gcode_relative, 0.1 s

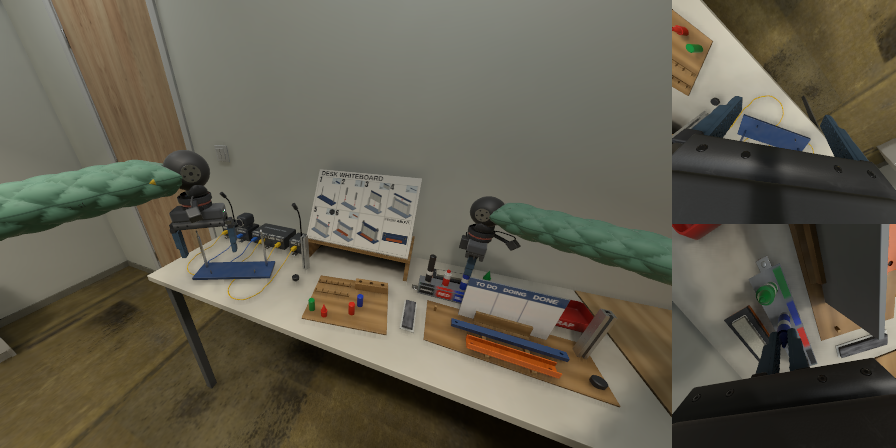R 631 -585 123, 0 0 -100, -70 72 0, 12. L 717 185 260, 0 0 -100, 0 100 0, 110. Base. Camera 150 -23 579, 88 -21 -43, -23 -97 0

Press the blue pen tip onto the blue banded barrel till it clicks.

T1 G91 G1 X-0.4 Y-0.1 Z0.5 A0.0 B0.0 C0.0 S23.5
T2 G91 G1 X-0.5 Y0.2 Z0.3
